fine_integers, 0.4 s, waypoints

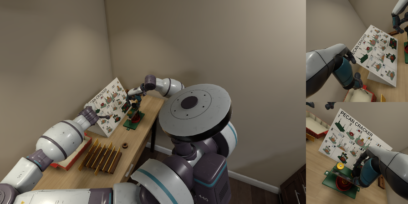R 693 -250 182, 2 0 -100, 93 38 2, 25, tips 15 28 153, 30 90 155, 9 56 87. L 730 80 233, 33 -7 -94, -84 43 -32, 23, tips 24 -28 133, 25 -89 136, 9 -54 93. Base. Camera -61 405 1011, 51 -59 -63, -73 -68 6
69253,-24991,18186,17431,25977,209,2456,1533,2785,15282,2996,8952,15453,878,5610,8660,73040,8014,23331,-15197,24385,-3396,2312,2412,-2794,13295,2481,-8865,13551,860,-5428,9258,0,0,0

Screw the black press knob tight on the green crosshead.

69261,-25032,18180,17439,25975,202,0,492,4743,15301,4104,7106,15270,880,5609,8584,73037,7995,23327,-15196,24386,-3393,2275,2417,-2802,13291,2465,-8941,13544,862,-5453,9224,4,-11,-2
